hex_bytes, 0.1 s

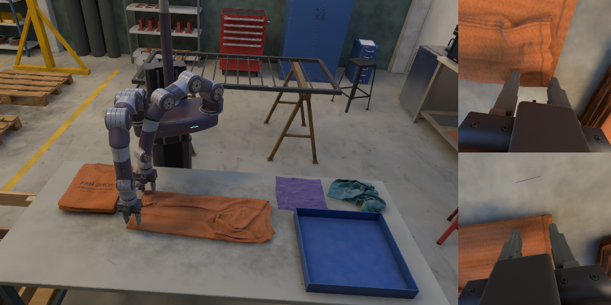R -386 1086 950, 0 100 0, -100 0 9, 44. L -361 1088 1161, 0 100 0, -99 0 10, 45. Base. Camera 1952, 3 58 81, 100 -5 0

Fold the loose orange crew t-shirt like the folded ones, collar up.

80580886080080080087F8097FC85D80080080086A800800800
